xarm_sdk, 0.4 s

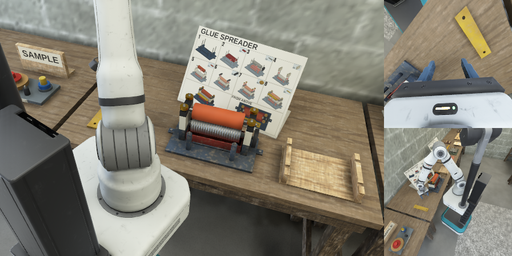R 349 295 128, 0 -1 -100, 30 95 -1, 66. Base. Camera -274 -363 794, 63 39 -67, 56 -82 6
arm.set_servo_cartesian([348.6, 294.7, 127.9, -179.6, 0.2, 162.5])
arm.set_gripper_position(509)
base.move(0.0, 0.0, 0.0)

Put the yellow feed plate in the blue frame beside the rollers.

arm.set_servo_cartesian([328.1, 377.7, 72.7, -180.2, -0.1, 190.3])
base.move(0.1, 0.0, 0.0)
